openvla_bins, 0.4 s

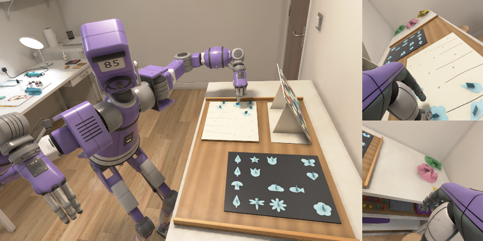R -296 203 616, 13 82 55, 74 29 -61, 96, tips 15 -12 123, 21 106 124, 4 106 125, -13 107 122. L 300 -117 1265, 11 86 49, 4 -50 87, 8, tips 15 -31 124, 15 -64 126, 7 -44 70, -10 -40 65. Camera 1587, -13 -82 -55

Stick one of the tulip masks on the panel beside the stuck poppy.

128 128 128 128 128 128 255 128 128 128 128 128 128 128 128 128 128 128 128 134 149 78 119 69 87 20 128 128 128 128 128 128 128 128 129 128 128 128
